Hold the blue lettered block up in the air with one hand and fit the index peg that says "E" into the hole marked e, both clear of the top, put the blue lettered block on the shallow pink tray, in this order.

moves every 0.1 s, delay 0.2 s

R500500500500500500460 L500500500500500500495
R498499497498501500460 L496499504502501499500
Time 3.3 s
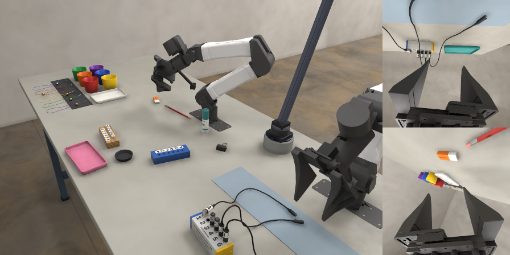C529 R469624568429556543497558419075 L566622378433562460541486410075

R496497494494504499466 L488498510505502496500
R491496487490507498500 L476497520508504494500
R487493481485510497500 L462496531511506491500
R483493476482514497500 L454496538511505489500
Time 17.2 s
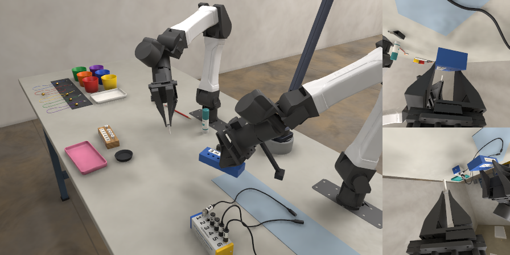C529 R489610448523562425597490521011 L526626429438562547441502419044

R558492484493448490500
R557492486493462492500
R553496487495473493500
R546500486497481494500
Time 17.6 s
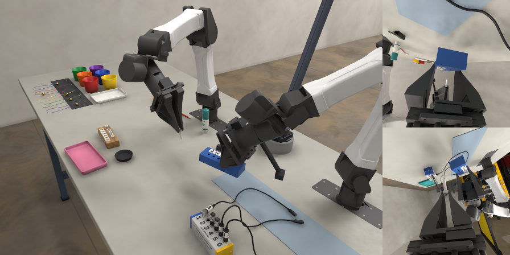C529 R500608438563557447571488570011 L526626429438562547441502419044

R535504485499486495500
R525509487501491496500
R515507492501494496500
hold
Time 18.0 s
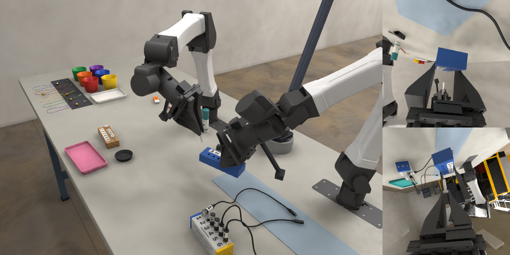C529 R513608434574554459555488583011 L526626429438562547441502419044

R505500496
hold
hold
hold
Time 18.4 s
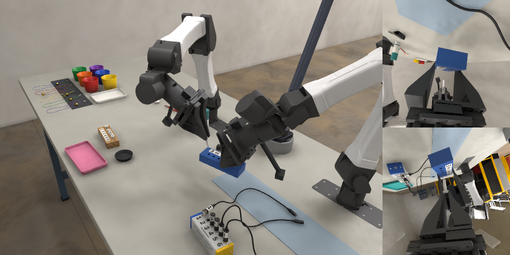C529 R515610433575553461553486584011 L526626429438562547441502419044

R504503496501498497500
R505508495502498497500
R505512494504498496500
R506515494504498496500
R506513495504498496500
R506509496503498497500
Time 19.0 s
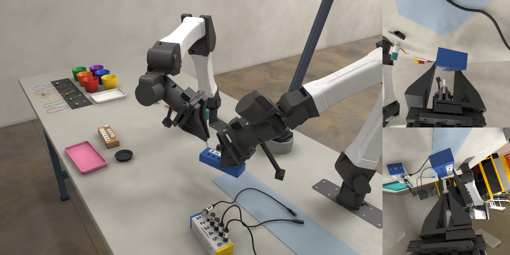C529 R515611433576553462552484584011 L526626429438562547441502419044

hold
hold
R505501497
hold
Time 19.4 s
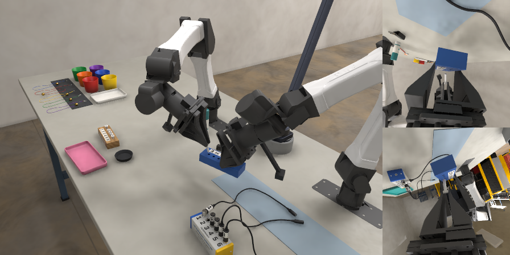C529 R515614432577553464552481584011 L526626429438562547441502419044

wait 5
R504509500503499498500 L498490501501501504500
R504516503505499499500 L493486501501501506500
R504519503506499499500 L492485501
R505520503507499499500
R505521503
R503521503507499499500
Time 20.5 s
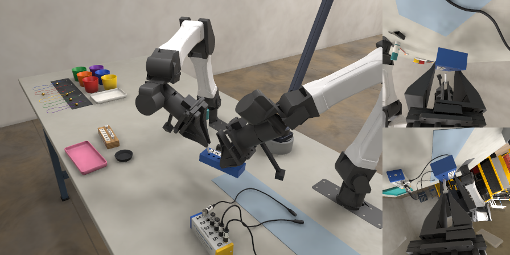C529 R515615432577553465551480584011 L526626429438562547441502419044

R498520503507501499500
R492519503506502499500
R489518504506503499500
R487519504506503500500
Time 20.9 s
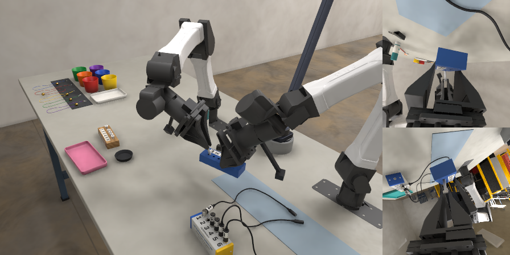C529 R516616432577553466551479583011 L526626429438562547441502419044

R481523503505503503500
R477526503504502508500
R481520503501498515500
R486514503498494522500 L493485501501501506500
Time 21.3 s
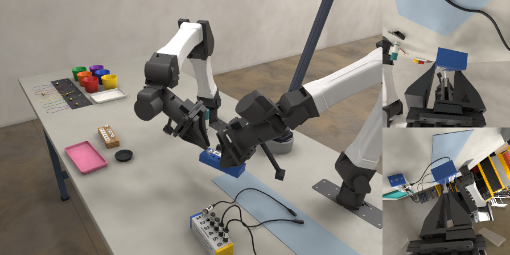C529 R514617433577553465552477582011 L526626429438562547441502419044

R490514503497491528500
R495515503497488532500
R497515503497488531500
R500517502498488526500
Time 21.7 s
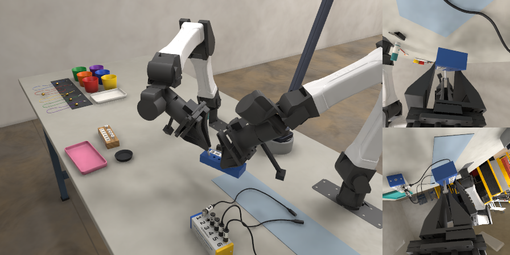C529 R516618433573560469549485586011 L526627429438563547441503419044

R500523502501491520500
R498528501504493514500 L489482501
R496526501
hold
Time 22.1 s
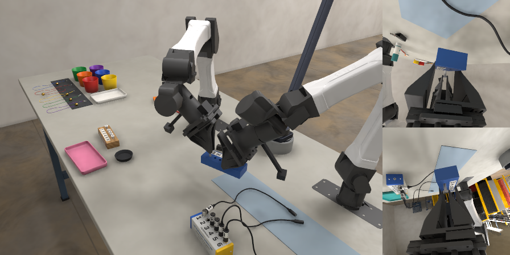C529 R518621433565572475543493590011 L527627429439564547441504419044

R494521501504498505500
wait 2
R497513500502499503509
R499505500500499501500
R499499499497499499500
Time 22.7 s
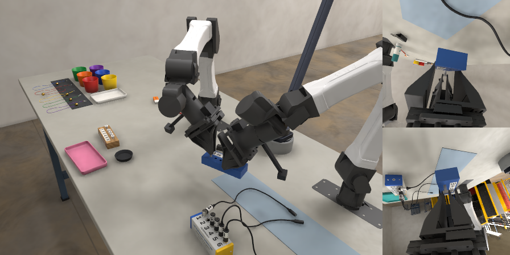C529 R518621433564573476542494591011 L527627429440564547441504419044

R499495498494498498509
R498497499
R500501500495498497500
R502511500499497497500
R505519500502497496500
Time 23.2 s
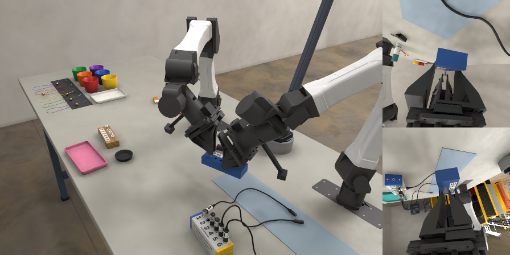C529 R518621433565572475541494591012 L527627429439564547441504419044

R506520500503497497500
hold
hold
hold
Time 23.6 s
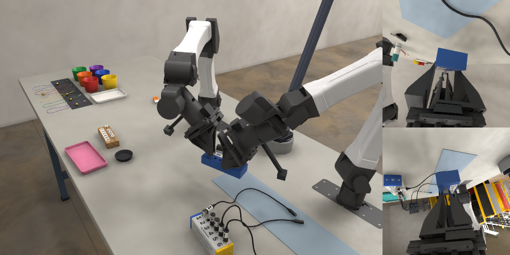C529 R518622433566571476540494591012 L527627429439564547441504419044

hold
R501511500502499499510
R500504500501500499521
R498497504500500499500
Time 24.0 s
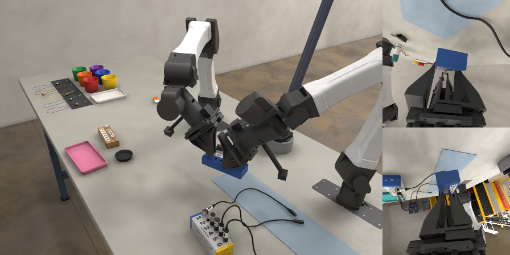C529 R519623433566571476540494592016 L528627429440564547441504419044

R496491508499499498538
R494491512
R494492513499500498500
R497496508499502500500
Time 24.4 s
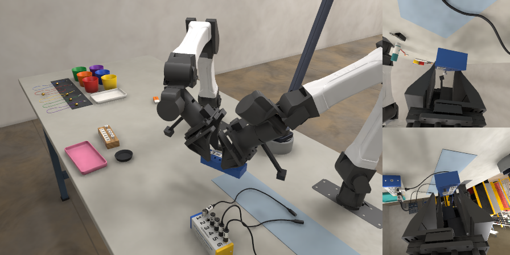C529 R518623434566571476540494592071 L527627429439563547441503419044

R503500502498504502500
R507501499497506503500
R505502496496508503500
R504501494495508504500
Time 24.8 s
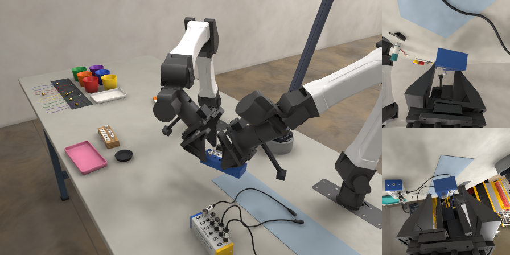C529 R518625436566571476543492590071 L527627429439563547441503419044

R502501494495509503500
R500502494496509503500
R500502495496509503500
R500501495496508503500
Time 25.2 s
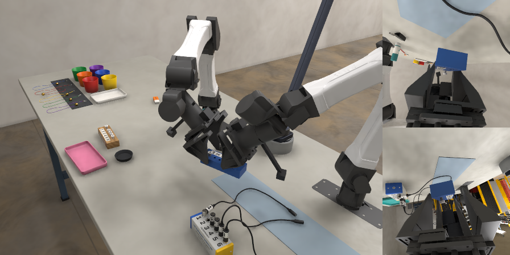C529 R519627436564571471548492588071 L527627429439563547441503419044

R500500495496507504500
hold
hold
R499494495496503503500
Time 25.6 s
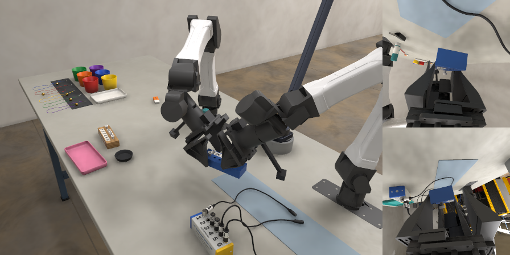C529 R519629436562571467553493585071 L527627429439563547441503419044

R499494497496502503486
hold
hold
hold
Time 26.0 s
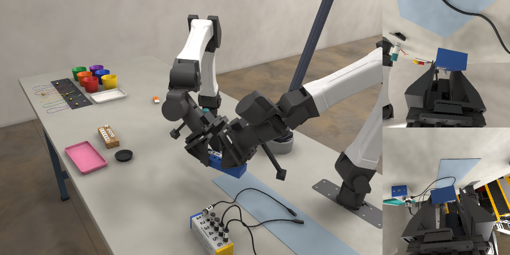C529 R519629435561571465554494584057 L527627429439563547441503419044

hold
R500494499498501502460
R500494499498501502460
R501494501498501502490
R501494501498501502490
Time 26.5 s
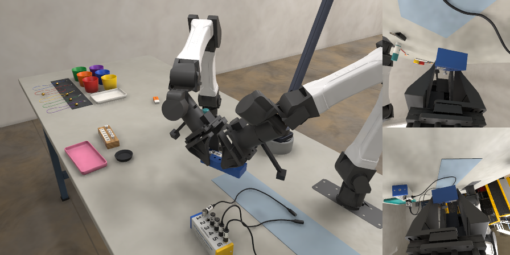C529 R519629435561571465554495584044 L527627429439563547441503419044

R501494501498501502490
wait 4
R501495499498501501500 L493489500500500505519
R500495499498500501500 L497492499500500503500
R500496498 L502483497500501503500
L509473493
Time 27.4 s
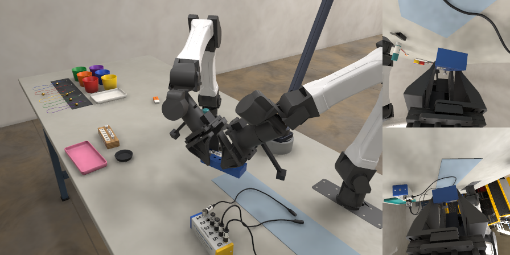C529 R519629435561571465554495584044 L527627429439563547441503419063

L525472486499496500500
R499495498498501501500 L542474480498492497500
R491494499497508501500 L556478478497488494500
R480493500497517502500 L565486478496486491500
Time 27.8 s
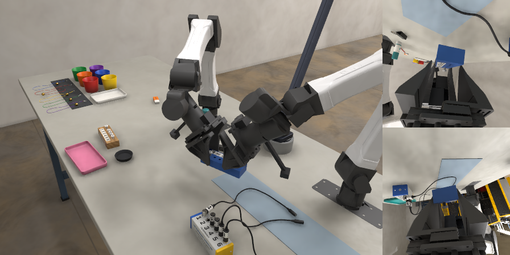C529 R519629435561571465554495584044 L531622426437563545443502418063

R468492502497528502500 L567498480496485488500
R457489502496538503500 L564506482497486486500
R448486499495546503500 L553506485498487488500
R446486497494550503500 L540501487499489490500
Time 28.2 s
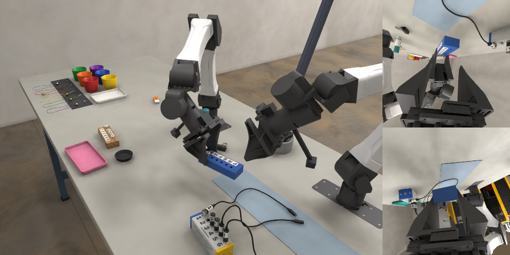C529 R514631438554572457568493573044 L545614420432564536453498412063

R445487496494552502500 L528500492499492493500
R443488497494553502500
R441487498494554501500 L511500496
R440486499494555502500
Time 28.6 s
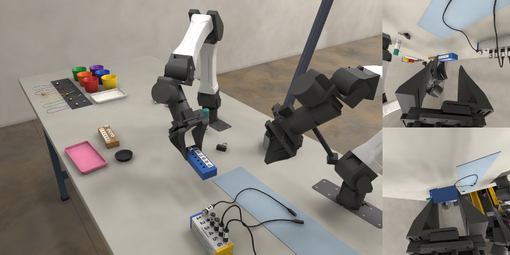C529 R501630440530573439592494538044 L553614418433568531458500409063

R440485500493556502500
R440486501493556502500
R438488499493557502500
R435490498494557502500
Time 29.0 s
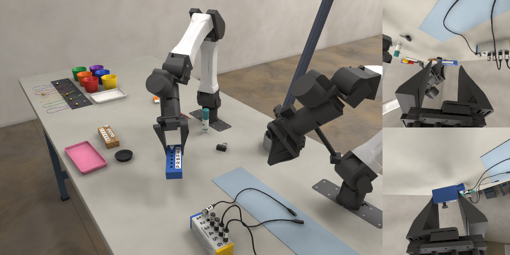C529 R487630442500574433600494493044 L554614418434569530459501409063

R436494503496557502500
R439498510499557501500
R439500512499557501500
R438497512498557503500
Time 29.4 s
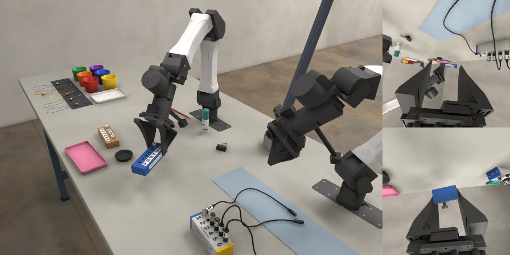C529 R473631445469574441585494448044 L554614418434569530459501409063

R439495514498557504500
R440496516498557504500
R442497519499557504500
R444498522499557504500
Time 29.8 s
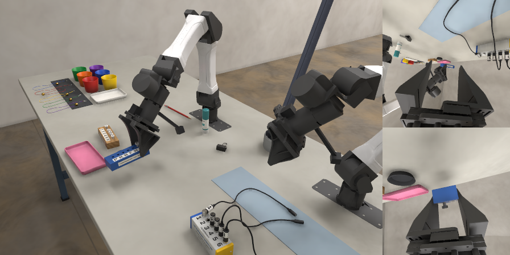C529 R458631447445574461552495415044 L554614418434569530459501409063

R446499524500557504500
R447500526500557504500
R449502527501556505500
R451505530502555505500
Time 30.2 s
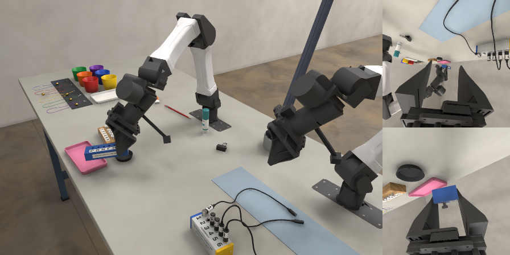C529 R444631450432573490507494400044 L554614418434569530459501409063

R453510532503552505500
R455515533504549505500
R459520534505543504500
R465522532505536503500
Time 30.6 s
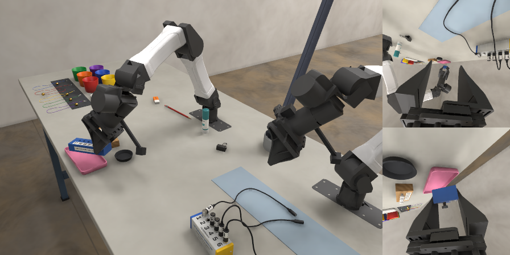C529 R429633454433571521463491408044 L554614418434569530459501409063

R475520529506527503500
R483515524505520502500
R490509518505513502500
hold
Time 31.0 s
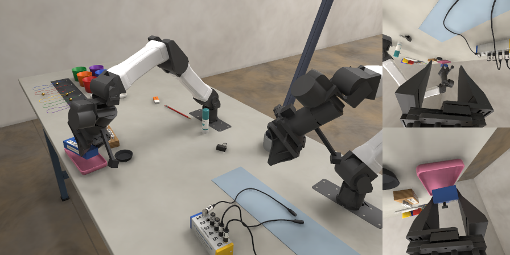C529 R420639460441570540438492422044 L554614418434569530459501409063

R495500509
hold
hold
hold
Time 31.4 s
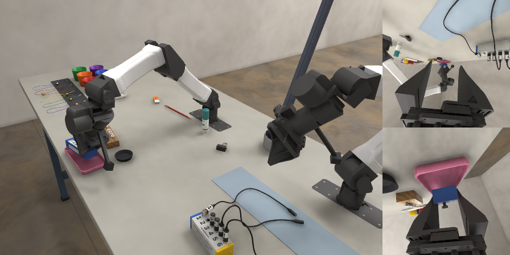C529 R419640461443570544434493425044 L554614418434569530459501409063

hold
R497503503505503502500
R499506501506504502500
R499510500507505502500
R500516502507505502500
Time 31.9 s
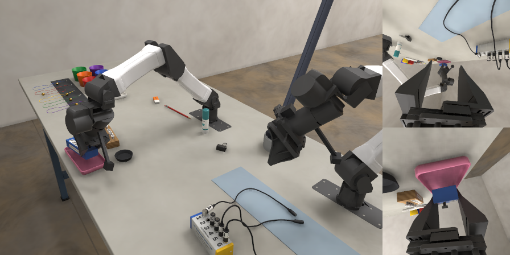C529 R419640461443569545434494426044 L554614418434569530459501409063

R501522503
R501526503
R500524502
R499522502
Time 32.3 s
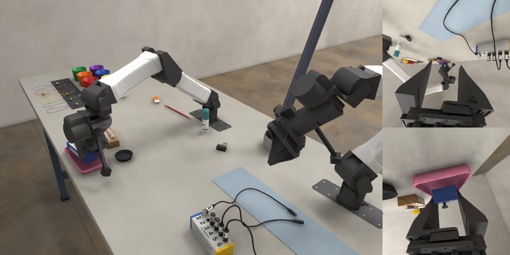C529 R419644461445568549431496428044 L554614418434569530459501409063

R498520502
hold
hold
R499510500501501501511
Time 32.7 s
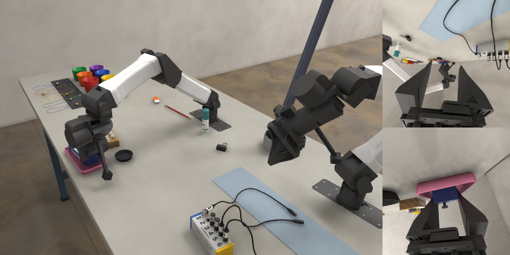C529 R420646461445567550431497428044 L554614418434569530459501409063

R500502500
R501482497498500503500
R501461494495500506500
R503447492494500508500
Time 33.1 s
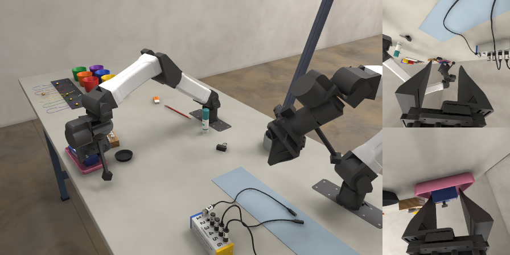C529 R420646461445567550431497428055 L554614418434569530459501409063

R507436491493500508500
R519432495494499507500
R530436502497499505515
R539444509500499503500
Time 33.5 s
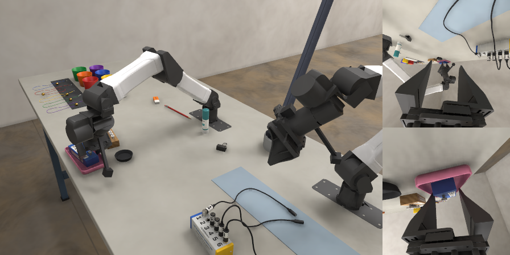C529 R421638460443567548431493428055 L554614418434569530459501409063

R542456514503499500500
R537468516
R528476515
R518481513
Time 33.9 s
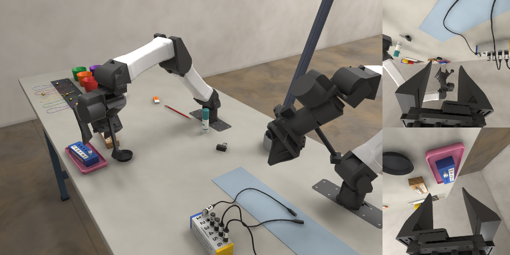C529 R431625460441567545433491426070 L554614418434569530459501409063

R511484511502501501500
R507485508
hold
hold
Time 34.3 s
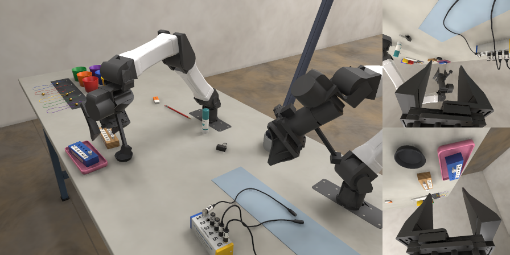C529 R434624462442567547433493426070 L554614418434569530459501409063

hold
hold
hold
hold
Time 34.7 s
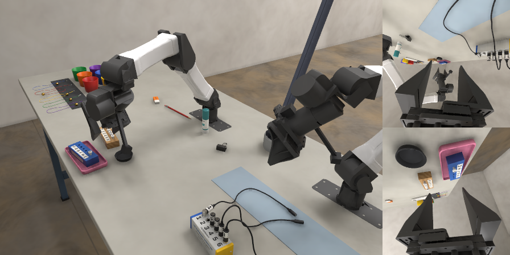C529 R435624462442567547433494426070 L554614418434569530459501409063

hold
hold
hold
hold
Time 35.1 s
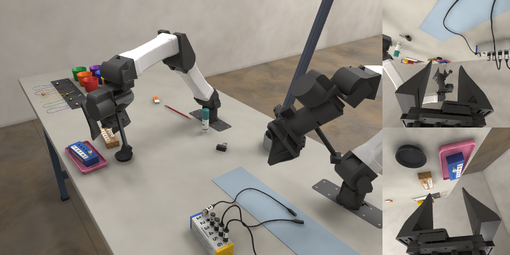C529 R435624462442567547433494426070 L554614418434569530459501409063

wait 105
L503498497
hold
hold
hold
hold
hold
hold
hold
hold
hold
hold
hold
hold
hold
hold
hold
hold
hold
hold
hold
hold
hold
hold
hold
hold
hold
hold
hold
hold
hold
hold
hold
hold
hold
hold
hold
done
